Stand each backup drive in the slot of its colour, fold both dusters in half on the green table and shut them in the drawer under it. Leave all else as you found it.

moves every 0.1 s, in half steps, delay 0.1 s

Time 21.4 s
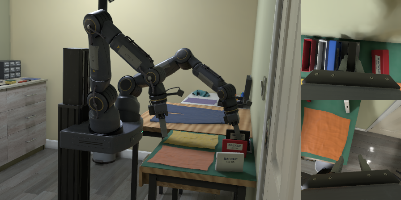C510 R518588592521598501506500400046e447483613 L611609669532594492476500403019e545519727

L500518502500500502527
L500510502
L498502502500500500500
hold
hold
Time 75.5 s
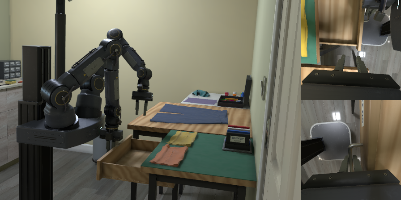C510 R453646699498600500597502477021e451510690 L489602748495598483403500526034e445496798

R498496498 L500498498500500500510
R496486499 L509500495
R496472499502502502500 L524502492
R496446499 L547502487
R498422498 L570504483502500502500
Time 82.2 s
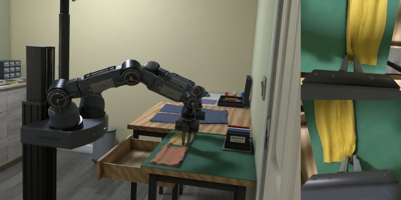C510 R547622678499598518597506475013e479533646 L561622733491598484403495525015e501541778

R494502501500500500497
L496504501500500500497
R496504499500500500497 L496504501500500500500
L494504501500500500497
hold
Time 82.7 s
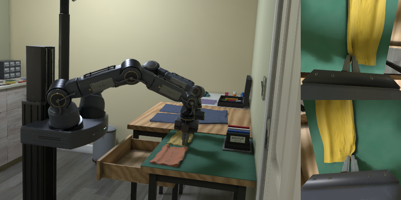C510 R547622679499598518597505475002e479532646 L561622733491598484403495525005e501540778

hold
R496490501499500496500 L494490501501500496500
R496472499498500489500 L494474501500500490500
R495442495498500489500 L494444497498500489504
R493418491 L496418489
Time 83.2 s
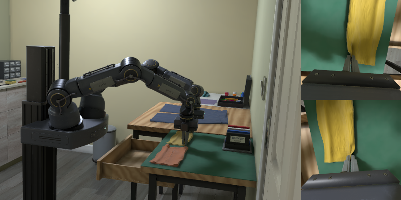C510 R547620679503598517597502475002e477529646 L560620733494599484403498525003e499537780

R495400483 L493398481e487458492
R492396474 L490396472e488460486
R480420450500498500500 L478420450e494466477
R465458431 L463458429e498474473
R446512436 L443512438
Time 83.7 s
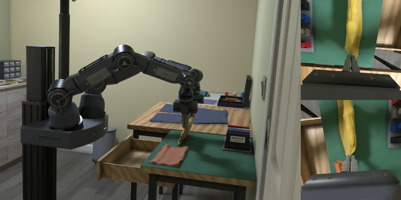C510 R545598673505598517597499475002e470516642 L558598727496598483403501525003e495526779

R431554464 L433552467500498500500
R421580485 L421578485
R420580493 L420580493
R413568500 L413570502
R406552507 L405552509e481490527
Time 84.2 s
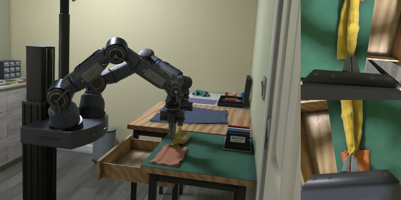C510 R528610664505598517597500476002e463509632 L541610718496599483403500524003e493523780

R398538516 L398538518e473482530
R397532522 L399530522e471478526
R409542522500500502500 L409542522
R424558518499500504500 L424558518502500502500
R432572517501500506500 L433570515503500507500
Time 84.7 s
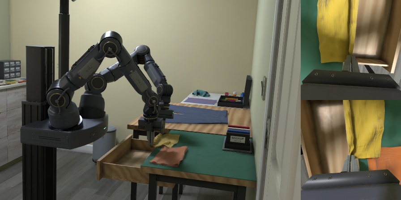C510 R503622668505598517597499476002e458503633 L517622722496598483403501524003e486518787

R430572517503500509500 L431572515503500509500
R430562517502500511500 L430562517502502511500
R426556516502500511500 L426556518502502511500
R428548517503500509500 L428548519503500509500e514526500
R431546515503500507500 L430544517503500509500e514524498
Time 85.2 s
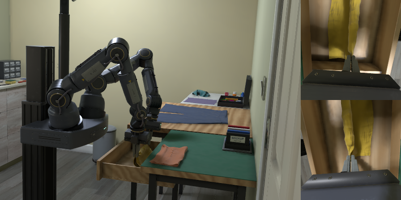C510 R486639672497598518597507476002e465510638 L499639727489598485403493524003e490524786

R449532512501500504500 L449532512
R466522509502500502519 L466522507500500502519
R483510503 L483510503
R494502499500500500500 L492502501
hold
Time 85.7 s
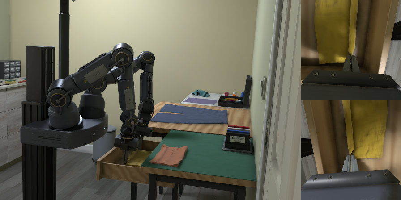C510 R474647675494598520596511476002e469515642 L488647729485598485404489524003e493527785

R498498500
hold
L498498500
R490498500 L491498503
R481498503 L483496503
R477494506 L477494504
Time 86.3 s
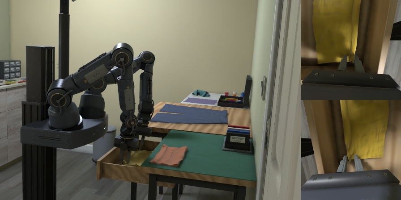C510 R474647675493598520596511476021e469514643 L487647730485598485404489524022e492527785

R477490506 L475488504
R483478503 L481478503
R492468501500500500514 L491468503502500500514
R504458499 L504460499
R513458496 L513458494500500500500
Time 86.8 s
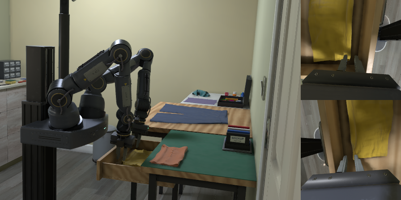C510 R469643676494598519596511476021e466510644 L483643731485598486404489524022e490522785

R513462496 L511460496
R505462497 L505460497
R498446500 L500444498
R498426498500500500508 L500424498500500500508
R508410487 L511410486
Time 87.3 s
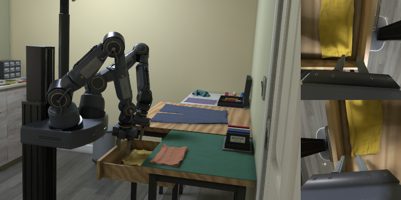C510 R471632676493598519596511476035e458502639 L485631730485598486404489524036e483515788

R521414471 L524416467e467468501
R543442448500500498500 L546442443500500498500e509498481
R562470429 L563470423
R570488418e500512462 L571488412498502498500
R571490416500502498500 L571492412
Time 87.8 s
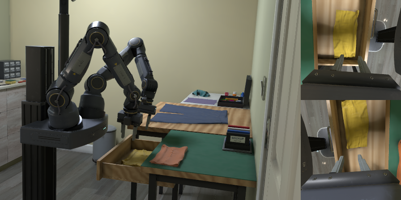C510 R480614666495598519596510476043e444494628 L494614720486598486403490524044e480509785

R571490416498502498500 L569490412
R568492418498502498500 L569490414500500498500
R570492418 L571490414
R571490416498502498500 L571492414499502496500
R570490418 L571492414
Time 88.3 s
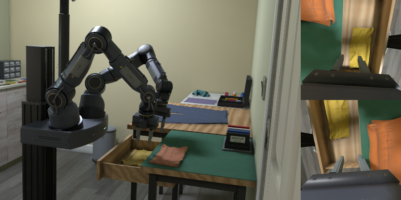C510 R499612645496598519596509475043e447500619 L513612697487598486404490525044e494518769

R570490418498502498500 L571490414
R570490418 L571490414e532550418
R570490420 L571490416499502496500e526550415
R570490418499500496500 L571490414e520552406
R570492418499502496500 L571490414
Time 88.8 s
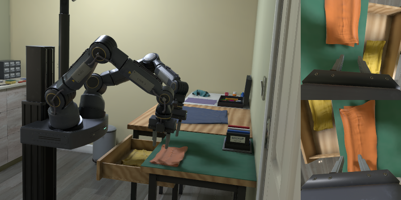C510 R517610623497598519596508474043e453509613 L531610675488598486404492526044e502529749

R560504429 L563502423
R550516443 L553514438498500498500
R530524466 L532526465
R510524487 L512526488
R500514500 L502516500
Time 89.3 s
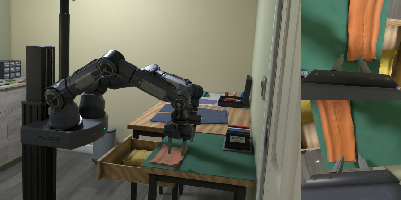C510 R532612607498598519596507473043e461523609 L546612657488598485404493527044e503543726

hold
L500498502500500498500
hold
hold
hold
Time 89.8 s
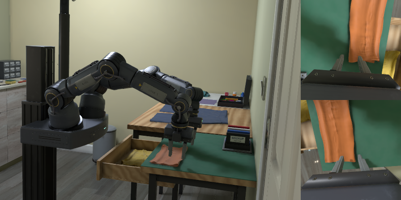C510 R532614606499598519596507473043e462524609 L546615657490598485404494527044e503544725

R497498504 L497498504
L499498506
hold
hold
hold
R498508498500498500500 L493508505500498500500
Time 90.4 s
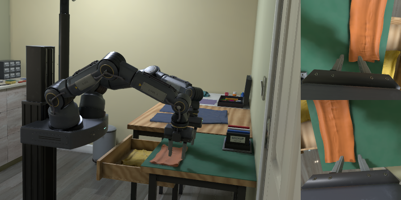C510 R532614607499598518596506473043e462524609 L546614657490598485404494527044e503544726

R497518493500496500500 L490518509500496500500
R497528491500494500500 L490528511500494500500
R497530493 L492530509
R498526498 L495528505
R498520502 L497520504
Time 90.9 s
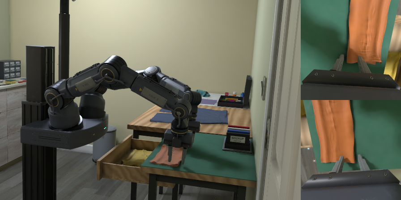C510 R532620605498598519597507476043e463527608 L545620659490598485403494524044e504544728

R498512502 L498512502
hold
hold
R498502502500500500495 L498504502500500500495
hold
R498502502500500500495
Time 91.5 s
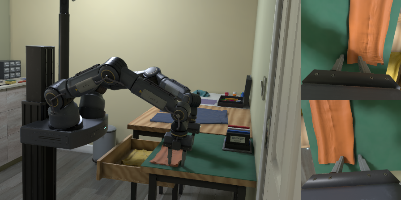C510 R532622605499598518597506476043e464529608 L545622659491598485403494524044e504545728

hold
R496500501500500500495 L496502501500500502495
R494500501 L493502503
R491500503500500500495 L489502502500500500495
R487500504 L485502504
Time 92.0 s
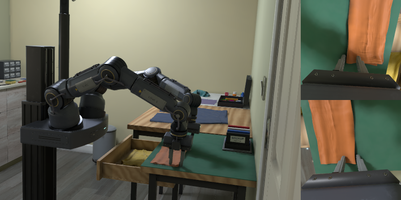C510 R531622605499598518597506476033e463528607 L545622659490598485403494524034e504545729

R487502504500500500495 L485502504500500500495
R485500504 L485502506
R485502504500500502495 L485504506500500502495
R483502505 L483504505
R483502505500500500495 L483504505500500500495
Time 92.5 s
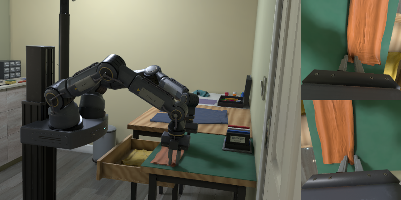C510 R529622606499598518597506476018e462526607 L542622659491598485403494524019e504543731

R485502504 L485504506
R489502502500500500496 L489504504502500502495
L493504503502500502500
R496502501500500502497 L494506501500500502497
hold
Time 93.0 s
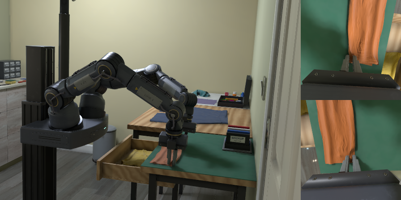C510 R527622606499598518597505476009e460524607 L541622660491598485403494523011e504542732

R496502501500500502497 L491506503502502502497
hold
L495510503502500500500
hold
L495510503502500500497
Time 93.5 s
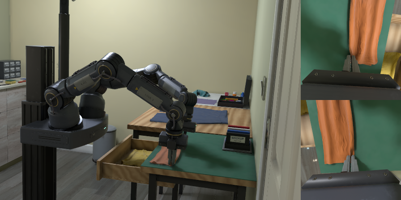C510 R527622606498598518597506476002e461525607 L540621660490598484403494524003e504542732

R496500501500500500504 L495508503
R496488501499500494500 L497496504499500494500
R495472503498500488500 L497480504498500488504e499482518
R499442506 L499450506e495472519
R502420512 L500422510
